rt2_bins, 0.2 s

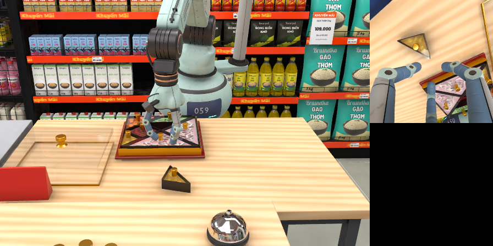R 501 -272 945, -1 1 -100, -97 -24 1, 45, tips 0 -30 146, 27 15 146, -26 15 146. Base. Camera 1453 -523 1414, -87 28 -40, 30 95 0

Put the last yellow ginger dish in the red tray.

0 157 130 119 128 128 128 175 128 128 128 128 128 128 128 128 128 128 128 128
